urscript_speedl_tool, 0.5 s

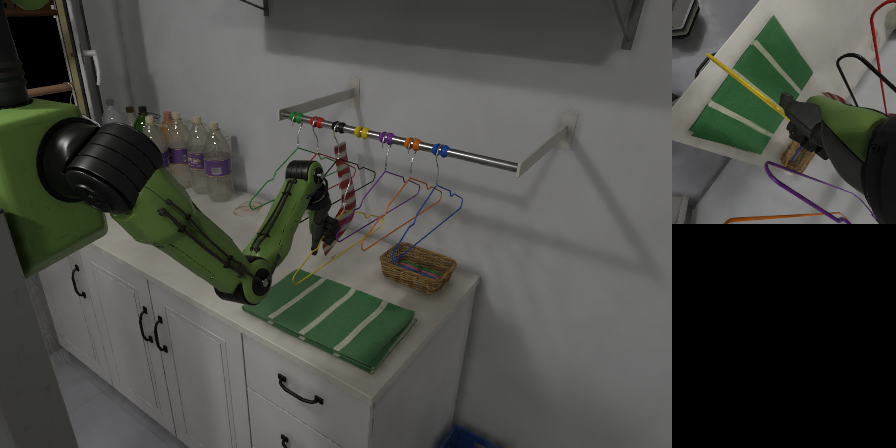R 30 616 1074, 75 65 -13, -43 63 65, 0, tips 54 100 78, 23 46 56, 5 45 53, -12 42 47. Base. Camera 1733, 1 46 89, 100 -2 0

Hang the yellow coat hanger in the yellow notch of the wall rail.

speedl(in_tool([-0.190, 0.020, -0.003, -0.05, 0.06, 0.01]), a=5)
rq_move(255)
set_thumb([0.000, 0.000, 0.000])
set_index([0.000, 0.000, 0.000])
set_middle([0.000, 0.000, 0.000])
set_ring([0.000, 0.000, 0.000])
set_base([0.000, 0.000, 0.000])
